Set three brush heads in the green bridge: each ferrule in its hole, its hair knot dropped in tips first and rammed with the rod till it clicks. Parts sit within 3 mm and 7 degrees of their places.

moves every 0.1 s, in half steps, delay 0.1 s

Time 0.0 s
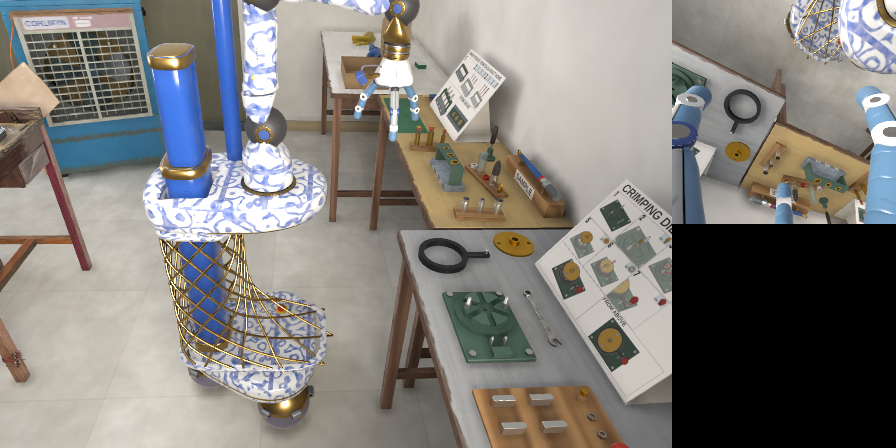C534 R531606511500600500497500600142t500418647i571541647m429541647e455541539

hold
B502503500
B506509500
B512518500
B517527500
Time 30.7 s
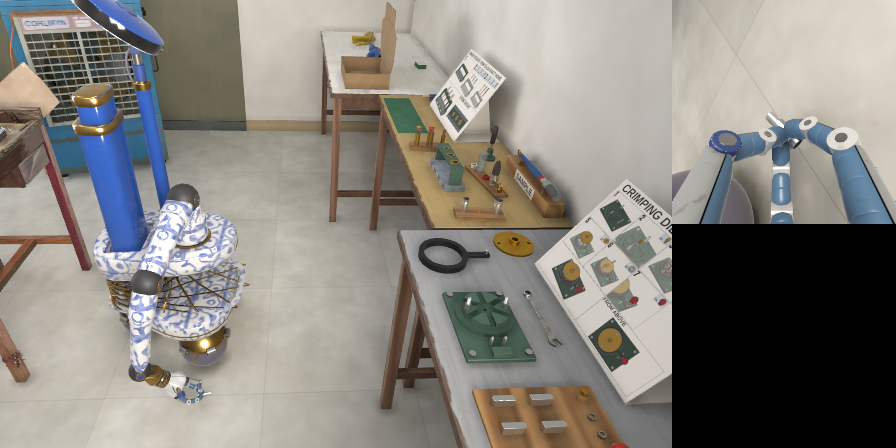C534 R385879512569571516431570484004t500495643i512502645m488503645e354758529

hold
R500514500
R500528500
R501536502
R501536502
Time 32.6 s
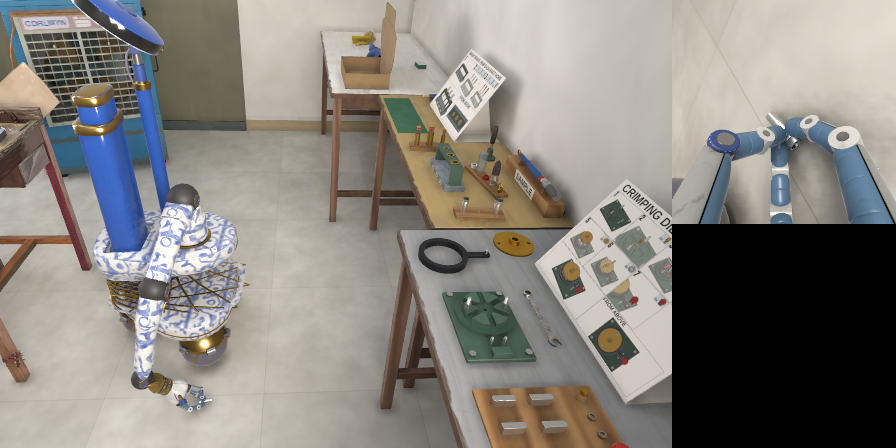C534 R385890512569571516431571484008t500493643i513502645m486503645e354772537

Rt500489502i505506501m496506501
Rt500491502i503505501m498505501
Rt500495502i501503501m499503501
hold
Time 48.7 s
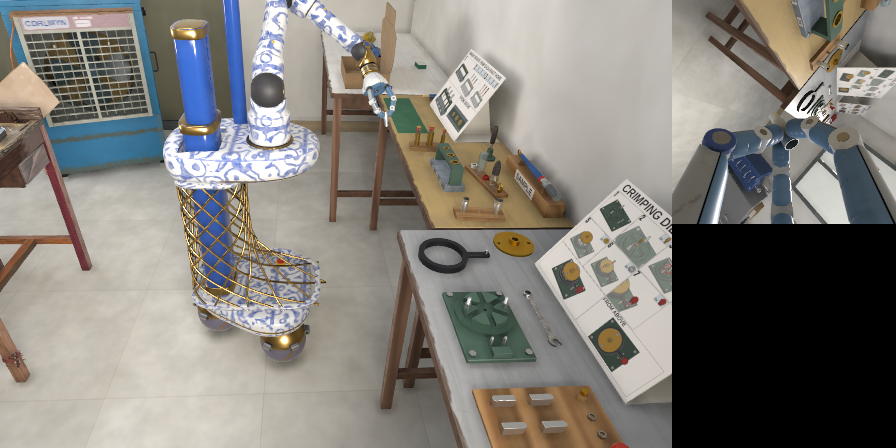C534 R545645621531564429524423441009t500490643i513503645m486504645e452564672

Rt500504498i485497492m516496492 B547502500
B545502500
Ri485497493 B544503500
Rt500502499 B541503500
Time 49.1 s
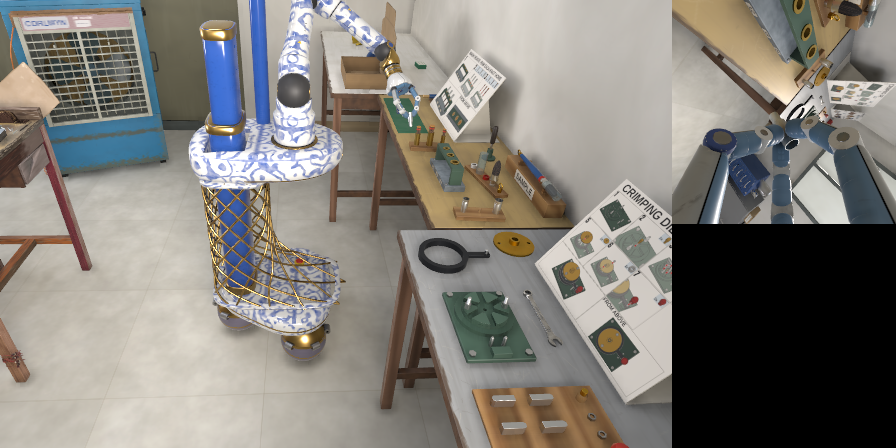C534 R565645623531564429524423441008t500491642i512503645m486504645e473564674

Rm515497492 B538502500
B536502500
Ri486498493m515497493 B532502499
B529501499
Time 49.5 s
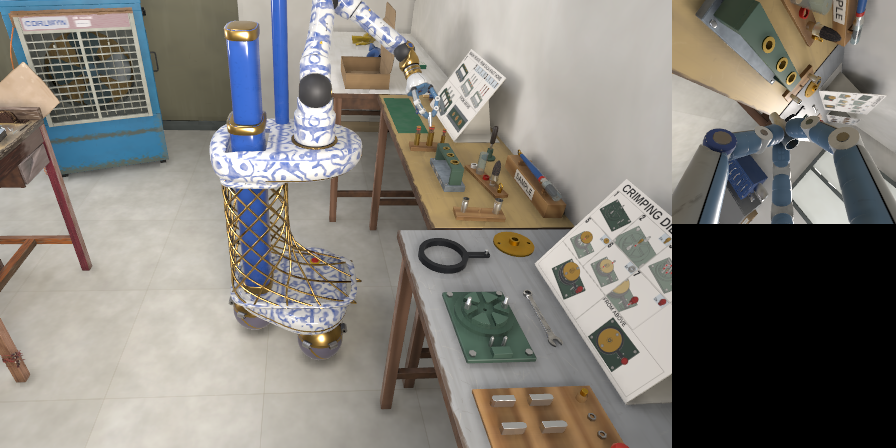C534 R582645624531564429524423441008t500491642i513503645m487504645e490564675

Ri485498493 B525501500
B521501500
B517501500
Rm515498493 B514501500
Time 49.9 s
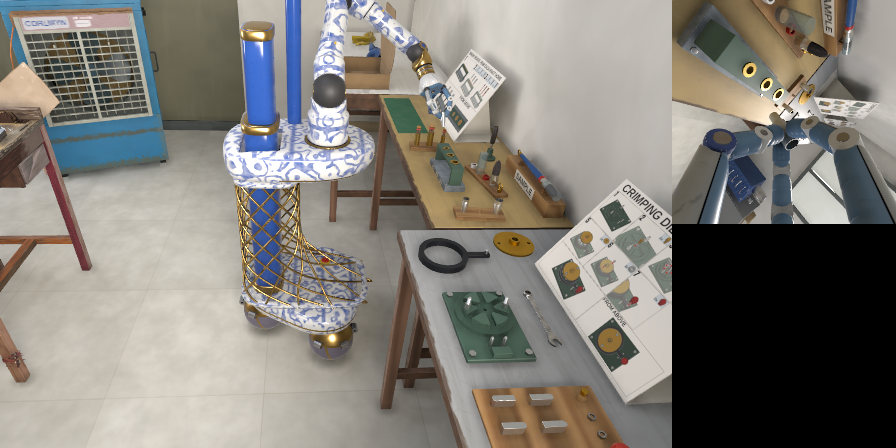C534 R592645625531564429524423441008t500491642i513503645m486505645e502564676

Ri486498493 B510501500
B505500500
Rt500501500
hold
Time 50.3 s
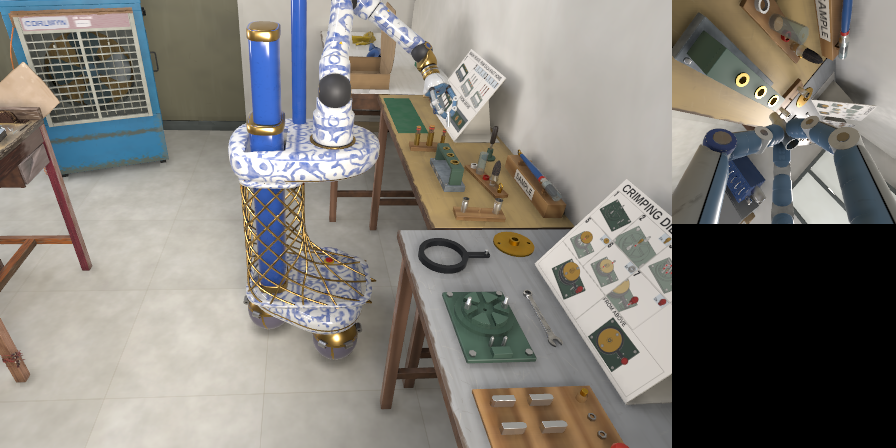C534 R596645626531564429524423441008t500491642i513503645m487505645e506564677

hold
R501512497502500499500i486499493
R504526494506502500500i487499494m514498494
R508544492512502502500i487500495m513498495
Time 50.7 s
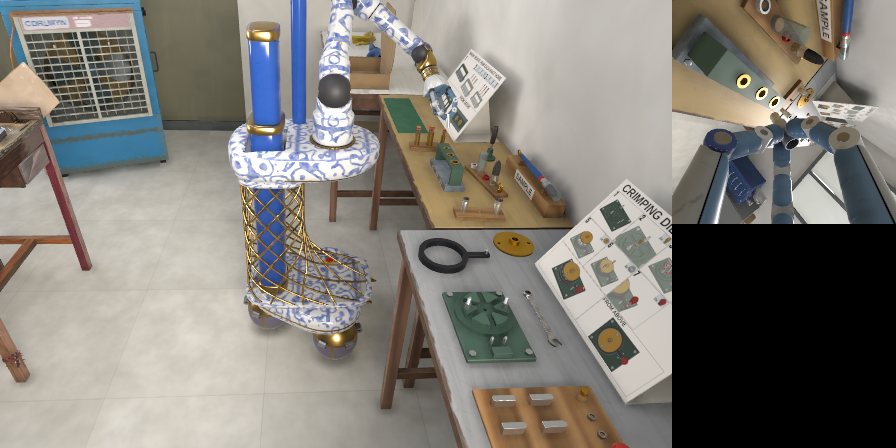C534 R596647625531564430523423440008t500491643i513504645m487505645e507564677

R510556492515502500500t500499500i488500495m512499495
R506548493511502500500
R503532497i489500496m512499495
R501516497t500501500i490497495m511496495
